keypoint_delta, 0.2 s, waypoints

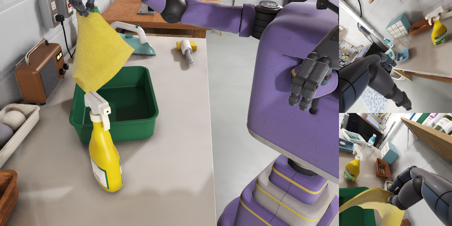R -232 217 780, -9 99 -12, -57 -14 -81, 2, tips 15 22 105, 26 40 107, 7 40 107. L 260 251 428, 0 100 0, 72 0 69, 83, tips 17 11 104, 26 -92 107, 7 -92 107. Camera 591, 1 58 81, 100 -1 0

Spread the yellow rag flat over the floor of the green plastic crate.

R500500499497499496502500504t503514497i500491495m500495497
